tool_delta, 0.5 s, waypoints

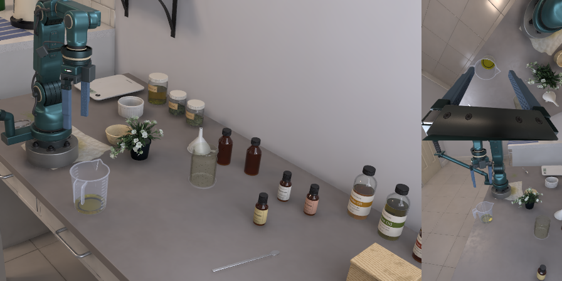R -272 571 1151, -2 100 -7, 23 7 97, 80. Camera 1562, 4 46 88, 100 -9 0

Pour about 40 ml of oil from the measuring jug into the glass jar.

R476462530508504420500
